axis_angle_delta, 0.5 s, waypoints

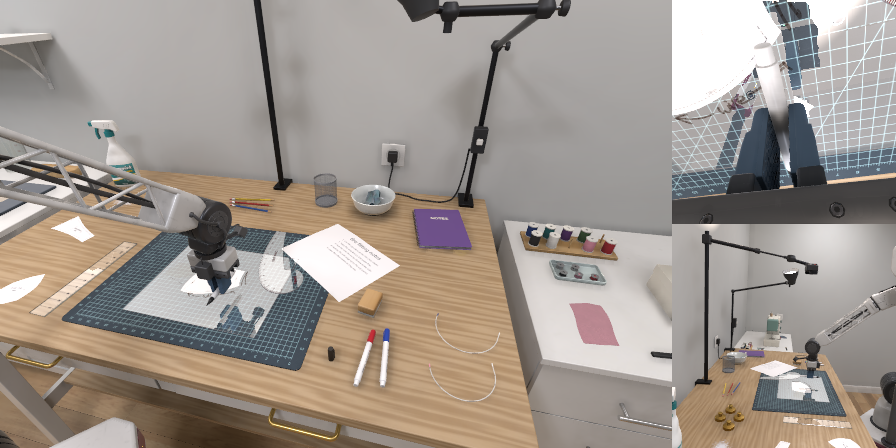R 443 253 55, 0 0 -100, 69 -73 0, 11. Camera 384 -425 624, 41 73 -55, 86 -51 -3

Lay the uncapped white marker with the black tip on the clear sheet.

position: -0.2 0.4 -0.2; rotation: 0.57 -0.13 0.81 0.4; gripper: 0.0
